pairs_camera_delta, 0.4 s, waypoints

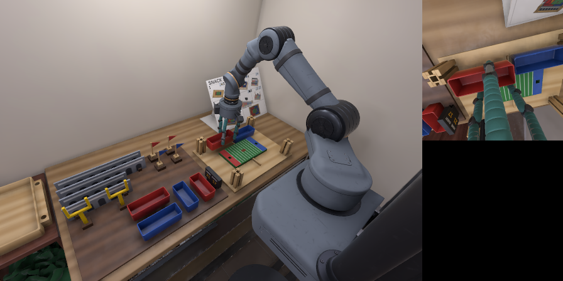R 73 -16 1032, -6 78 63, 36 -57 74, 73. Base. Camera 719, 6 -77 -63

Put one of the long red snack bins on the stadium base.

position x=-2 y=+23 z=+19 rotation rx=+0.2 ry=+0.8 rz=+0.0 grip=-4 | base forward=+0 left=+1 turn_left=+0.0
